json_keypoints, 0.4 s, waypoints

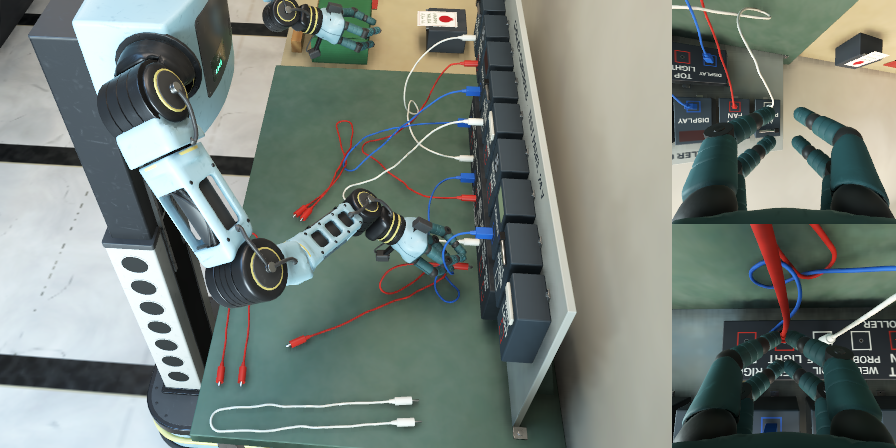R 546 -122 95, 85 -1 -53, 1 100 0, 2, tips 18 -10 131, 19 9 131, -19 6 131, -19 -6 131. L 356 422 228, 87 31 -38, -34 94 0, 18, tips 18 18 131, 19 -17 131, -19 -17 131, -19 17 131. Base. Camera 385 -908 1112, -5 64 -76, 100 8 0
{"right": {"points": [444.3, -120.4, 158.7, 546.1, -132.7, 95.4, 546.3, -110.4, 95.3], "thumb": [18.3, -9.7, 130.7], "index": [18.6, 8.8, 130.8], "middle": [-18.6, 6.1, 130.7], "ring": [-18.6, -5.9, 130.7]}, "left": {"points": [251.4, 384.5, 272.7, 349.5, 440.3, 227.7, 362.5, 404.2, 227.5], "thumb": [18.2, 17.5, 130.9], "index": [18.6, -17.1, 130.9], "middle": [-18.6, -17.0, 131.2], "ring": [-18.6, 16.9, 131.1]}, "base": [0.0, 0.0, 0.000]}

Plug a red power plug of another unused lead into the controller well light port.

{"right": {"points": [445.3, -121.0, 158.4, 547.0, -132.1, 95.0, 547.2, -112.1, 95.0], "thumb": [18.3, -6.7, 129.7], "index": [18.6, 4.7, 128.8], "middle": [-18.6, 2.1, 128.7], "ring": [-18.6, -1.9, 128.7]}, "left": {"points": [251.5, 384.6, 272.7, 349.5, 440.8, 227.7, 362.7, 403.9, 227.5], "thumb": [18.2, 17.7, 131.0], "index": [18.6, -17.8, 131.2], "middle": [-18.6, -16.9, 131.5], "ring": [-18.6, 16.8, 130.7]}}
